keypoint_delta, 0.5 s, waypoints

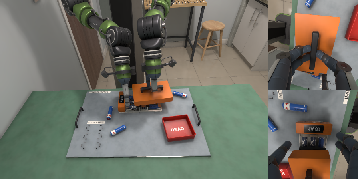R -66 490 483, 0 100 0, -12 0 99, 104, tips 0 -61 146, 12 60 147, -12 60 147. L 44 454 479, -1 99 13, 11 14 -98, 9, tips 0 14 146, 12 -12 146, -12 -12 146. Base. Camera 574, -4 70 72, 100 6 0

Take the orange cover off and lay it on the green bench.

R548506498497500495502499505t500499500i500500500m500500500 L669505502493500503475502478t500484494i500512495m500512495 B500500500
